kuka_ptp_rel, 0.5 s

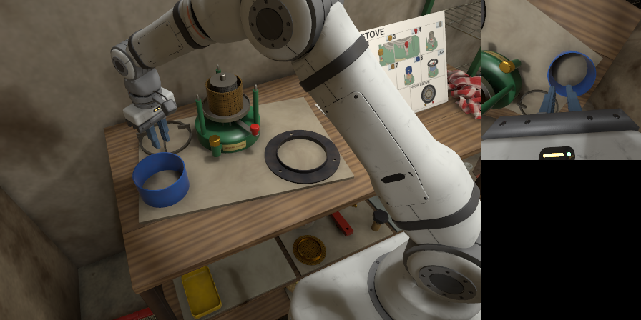R joints -32 40 80 -1 59 4, 594 328 174, 1 0 -100, -47 88 -1, 20. Torso joints 478. Base. Camera -30 349 697, 65 -24 -72, -39 -92 -5

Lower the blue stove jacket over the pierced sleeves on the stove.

PTP_REL {A1 -7.61, A2 3.82, A3 -0.43, A4 -0.22, A5 -3.27, A6 1.93}
